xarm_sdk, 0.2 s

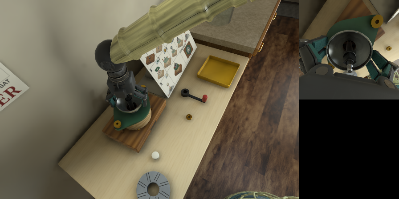R 847 -24 157, 0 -1 -100, -84 -55 0, 112. Camera 526 183 675, 41 -41 -82, -80 -58 -12
arm.set_servo_cartesian([847.0, -24.1, 156.7, 179.8, -0.2, -56.9])
arm.set_gripper_position(850)

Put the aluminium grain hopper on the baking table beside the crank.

arm.set_servo_cartesian([847.2, -24.2, 157.2, 179.8, -0.2, -56.9])
arm.set_gripper_position(774)
